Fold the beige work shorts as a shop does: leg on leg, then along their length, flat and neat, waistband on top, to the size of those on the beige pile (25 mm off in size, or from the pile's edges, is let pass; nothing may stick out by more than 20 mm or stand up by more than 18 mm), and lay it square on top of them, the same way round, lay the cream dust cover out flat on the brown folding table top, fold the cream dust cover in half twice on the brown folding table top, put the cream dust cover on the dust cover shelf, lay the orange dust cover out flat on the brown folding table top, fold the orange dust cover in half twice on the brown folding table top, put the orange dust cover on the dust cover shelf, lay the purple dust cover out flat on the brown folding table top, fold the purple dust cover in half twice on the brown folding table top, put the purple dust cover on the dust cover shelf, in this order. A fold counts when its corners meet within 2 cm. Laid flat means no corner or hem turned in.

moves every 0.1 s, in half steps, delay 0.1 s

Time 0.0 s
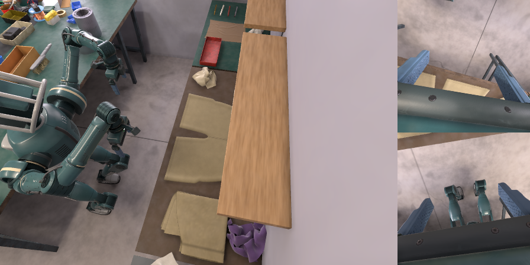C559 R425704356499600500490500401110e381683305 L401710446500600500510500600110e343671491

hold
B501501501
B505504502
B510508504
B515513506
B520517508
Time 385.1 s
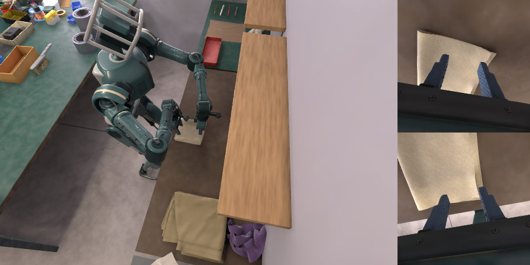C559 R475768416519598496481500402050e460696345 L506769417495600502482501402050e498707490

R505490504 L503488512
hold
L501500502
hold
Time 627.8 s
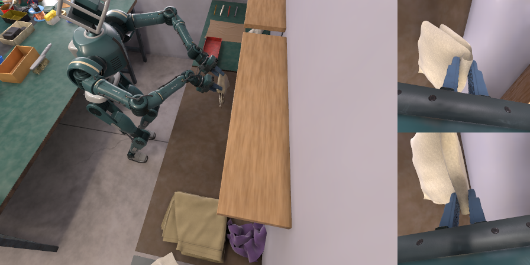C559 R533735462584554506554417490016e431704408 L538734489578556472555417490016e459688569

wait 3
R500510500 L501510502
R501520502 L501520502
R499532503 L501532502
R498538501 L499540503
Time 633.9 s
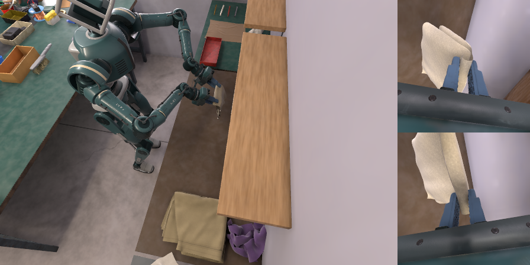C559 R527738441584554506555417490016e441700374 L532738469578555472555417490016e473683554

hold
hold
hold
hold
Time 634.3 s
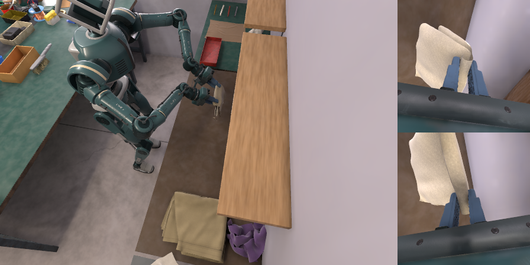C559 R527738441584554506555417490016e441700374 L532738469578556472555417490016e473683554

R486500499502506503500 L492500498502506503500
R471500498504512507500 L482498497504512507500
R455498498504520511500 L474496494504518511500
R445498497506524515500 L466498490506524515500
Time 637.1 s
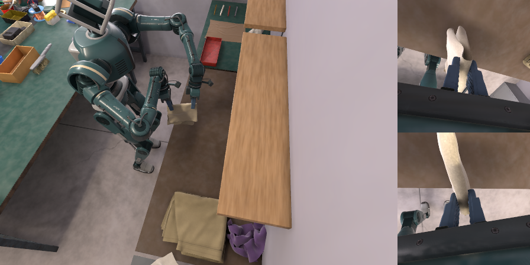C559 R464738429522594476502475403016e438698369 L492738430488596475502475403015e476670514

R484506488510526501500e491478480 L481506463512526500500
R488504491510522501500e490476478 L485504467509522499500
R492504493507518500506e492484486 L490504475506518499500
R495504496504512500500e494488490 L494502482504512500500
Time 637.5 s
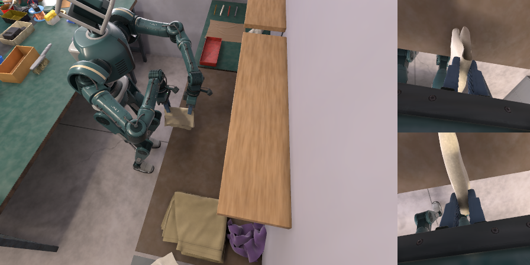C559 R461739427518596479484481403015e436693365 L489739423484597484485482403015e472672501

R498502497503506501500
L499500498500502500506
L500500500
hold
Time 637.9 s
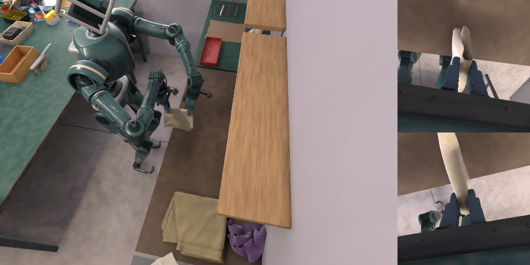C559 R461740427517596479482482403015e436693365 L489739422484598486482483403015e471672499

hold
hold
hold
hold
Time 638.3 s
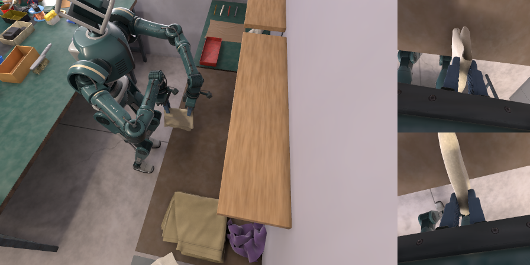C559 R461740427517596479482482403015e436693365 L489739422484598486482483403015e471672499

R498500501 L500502500
hold
hold
hold
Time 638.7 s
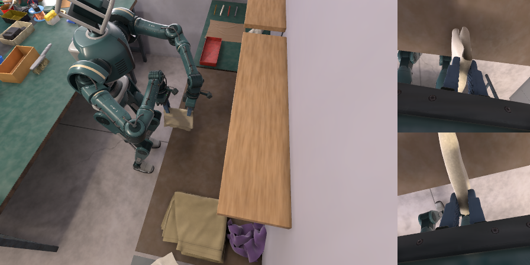C559 R461740427517596479482482403015e436693365 L489740422484598486483483403015e471673499

hold
hold
hold
hold
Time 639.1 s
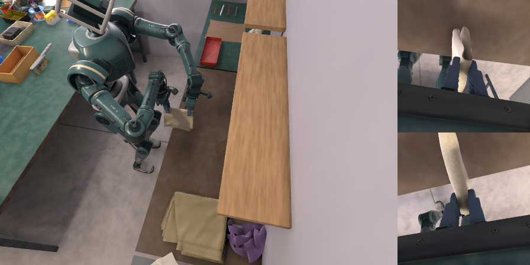C559 R461740427517596479482482403015e436693365 L489740422484598486483483403015e471673499

R499510503e503496501 L499510503
R498522508e506494503 L497522506
R498530517e513496515 L500530516
R502534527497498499500e521504525 L503534526498500501500
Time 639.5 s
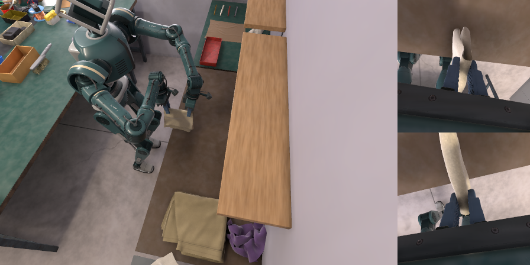C559 R460744429517596479482482403015e438692366 L488744424484598486482483403015e472674501

R507530535496498500500 L507530535497500502500
R508526542e532506544 L507524540497500502500
R509522543496500500500e535494544 L508522542496500500500
R508524542496500500500e532498546 L506526543496500500500
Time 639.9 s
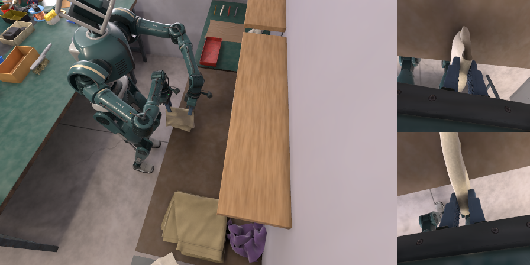C559 R462750437517596476483479404015e444693376 L490750432483597483483480404015e475677510

R507528540 L508528542497500502500
R506530538497500502500 L507530540497500502500
R508530537496500500500 L508530537
R508532537 L508530537496500500500
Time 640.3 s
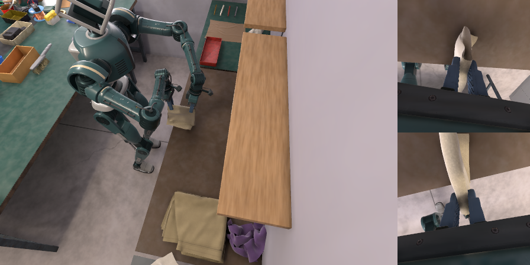C559 R463756446516595473482476405015e449696386 L491756441482596480483477404015e477680519

R507534535497500499500 L508534537e503512533
R507532535497500502500 L508534537496500500500e503514533
R507534535497500502500 L507534533e501518530
R507536535 L507534533497500502500e500518528
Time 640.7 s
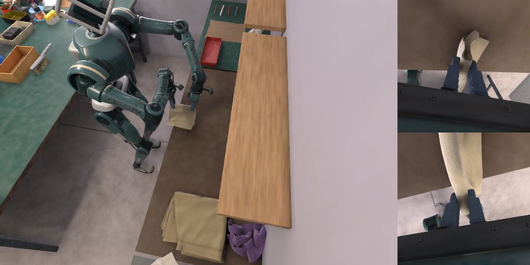C559 R465764454515594470482473405015e451701395 L493763449482596477483474405015e477684526

R506534534497500499500 L507534533
R505536532497498499500 L506536534497500499500
R505538532497498499500 L506538534497500499500
R506538531496500500500 L506536531496500500500
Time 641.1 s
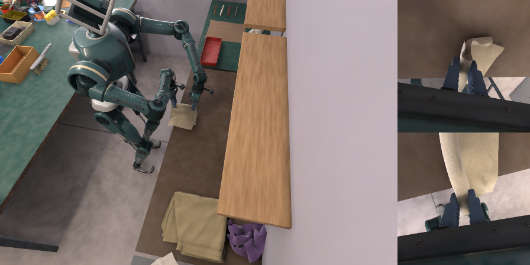C559 R466772461516594468483471406015e451705405 L494771456482595475483472406015e476688532

R506536531 L506538531496500500500
R506536531497500502500e498512545 L506536531496500500500
R505532529496500500500 L505532529497500502500
R505526525 L505526525496500500500
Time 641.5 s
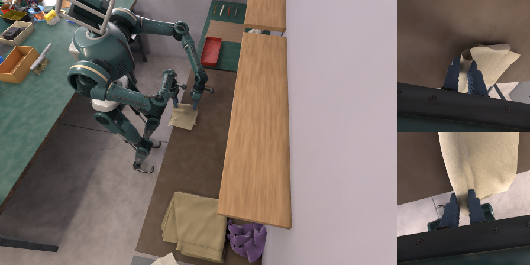C559 R467779467514592465483467407015e451709415 L495779463481594472483469406015e475693537

R504520519497500499500 L504520519496498500500
R502512515497500502500 L503514512
R500506507498500501506 L501508506498500501500
hold
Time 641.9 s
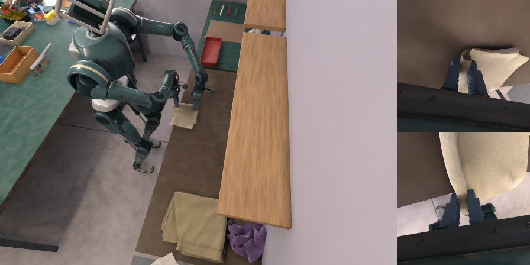C559 R468782471514592463483465408014e450710419 L496782466480593470484466407015e474695540

hold
R500500500
hold
hold
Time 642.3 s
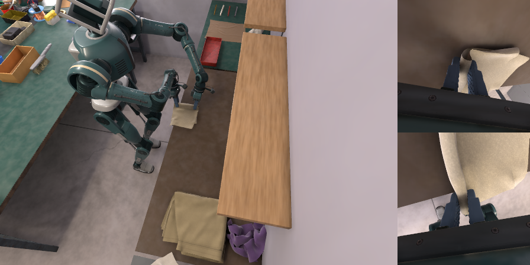C559 R468783471514592463483466408014e450710419 L496782466480593470484466407015e474696540

R501500502500500500522 L501498502500500500521
R502498503 L502498503
R500498504 L502498503
R500498504 L500500504
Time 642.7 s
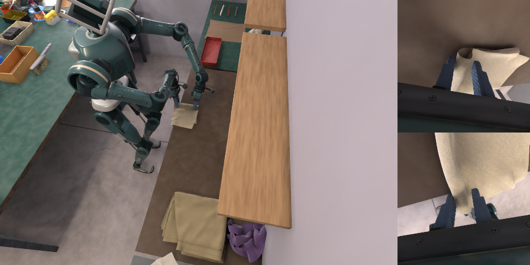C559 R468782471514592463483466408036e450710420 L496782466480593470484466407036e474695540

R502498503 L500498504
R502496503 L501498506
R502496503
R500498504 L502500503
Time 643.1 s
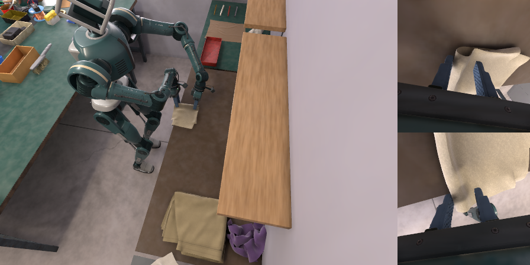C559 R468782472514592463483466408036e450710421 L496782467480593470484466407036e474695541

hold
L501500502
hold
hold
R500490500 L501488502502500499500
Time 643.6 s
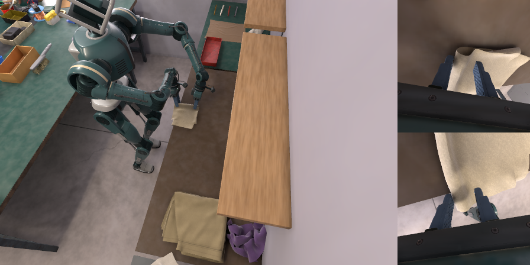C559 R468782472514592463483466408036e450710421 L496782467480593470484466407036e474695542

R501476502504498500500 L499474503503500498500e507472500
R502462503509500499500 L499460503506500499500
R501456502511500498500 L499454498511502498500
R502460492515500498500 L500458488517500497500
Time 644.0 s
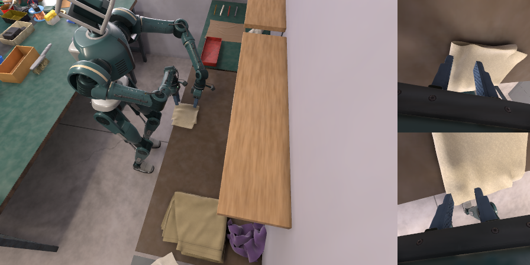C559 R468776473515593467483470406036e451707417 L496775468481594473483470406036e475688542

R502470480521500497500 L500468479520500495500
R505478465520500495500e499482427 L499476466520500495500
R504484456517500497500 L498482457517500497500
R504488451515500498500 L498486453515500498500
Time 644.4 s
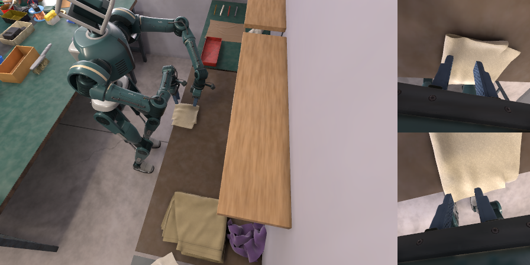C559 R469769467517597481483484403036e451704402 L496768462484598487483484403036e477683530

R504490451512500497500 L500488452513500499500
R503492454511500498500 L497490455511500498500
R503492461509500499500 L497494463510500497500e492492447
R502494471506500499500 L497496471508500498500
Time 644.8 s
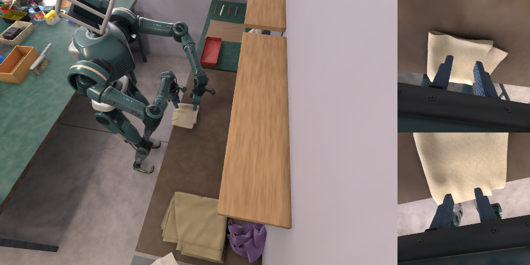C559 R470767457518598490483493402036e447703388 L496766452485599496483493402036e476682517

R502496480 L500496479
R501500490502500499500
L501500497
hold
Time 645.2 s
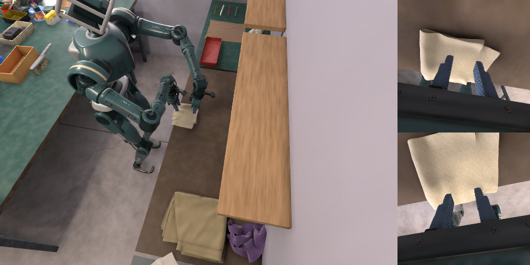C559 R470766454520598493483496402036e446702384 L496766449486599499482496402036e475683513

hold
R501506495500500500464 L498508497502500499464
R503514489 L494516494
R502524480502502499500 L491526489502500499500
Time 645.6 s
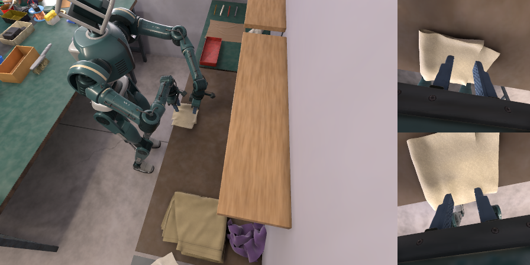C559 R471768453519598493483496402028e445703383 L495767448486599499482497402025e475684512

R503528477 L490534487502500499500
R503530477503500498500 L489536485503500501500
R504532479 L488536486504500500500
R504534484502500499500 L489536488
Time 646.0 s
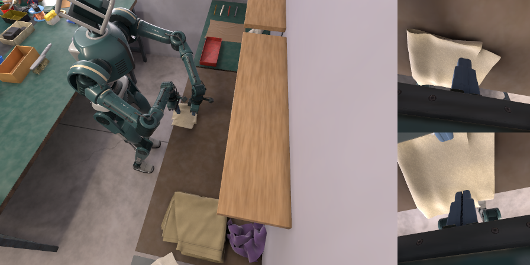C559 R471774448520598494482498402000e442705379 L493775445486599502482499402000e473689507

R505534488503500498500 L492538493503500498500
R503532494e494508497 L493536500502500499500
R503528498 L493530500
R504522500 L496522500
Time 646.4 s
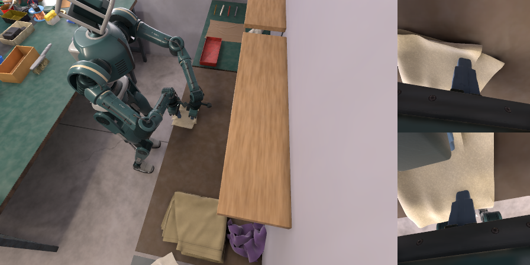C559 R472781446521598496482500402000e440708378 L491782444486599503482501402000e471694504

R503516501 L498516501
R501508502
L500502500
hold
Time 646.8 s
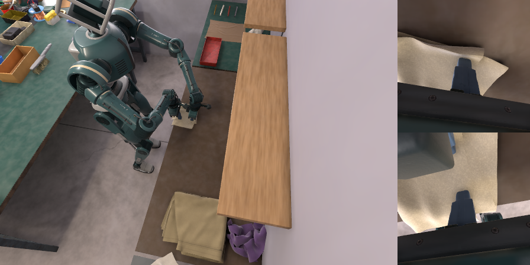C559 R473784446521598496482500402000e440709379 L491785444487599503482501402000e470696503

hold
R502500499
R502502499 L500502500
hold
R500502500 L498502501
R500502500 L498502501
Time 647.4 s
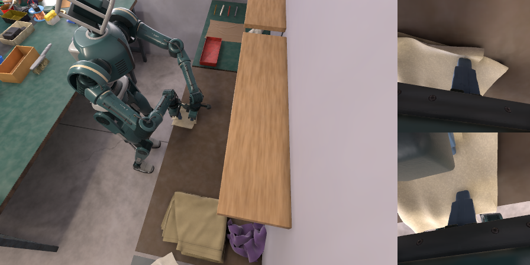C559 R473784446521598496482500402000e440709379 L491785444487599503482501402000e470696503

L500502500
hold
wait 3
R500502500
L500502500
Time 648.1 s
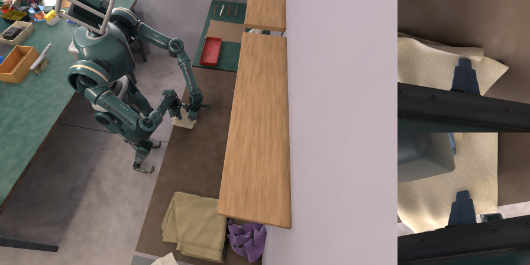C559 R473784446521598496482500402000e440709379 L491785444487599503482501402000e470696503

R500502500
R500502500
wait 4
R502502499
hold
R500502500
L500504500
hold
hold
R502504499 L499502498
R500504496 L498502497
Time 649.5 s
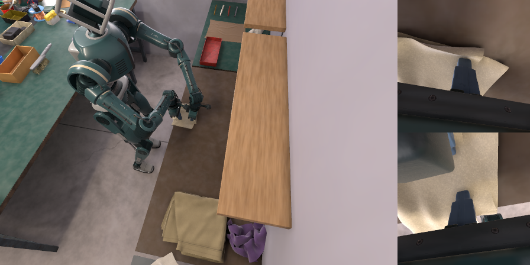C559 R473785446521598496482500402000e440709379 L491785444487599503482501402000e470696503

R499502494 L498502492
R498502492 L497502490
R497502490 L495502491
R497504490 L495502491
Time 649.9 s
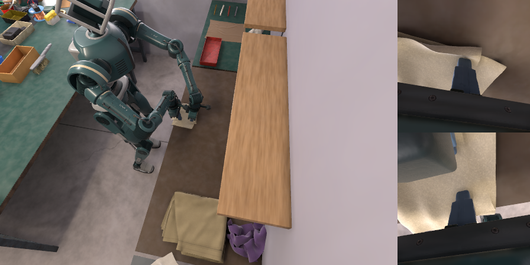C559 R473785445521598496482500402000e439709378 L490785443487599503482501402000e470696502

R498504492 L497502490
R496502493 L497502490
R495502491 L495502491
R497504490 L494502490
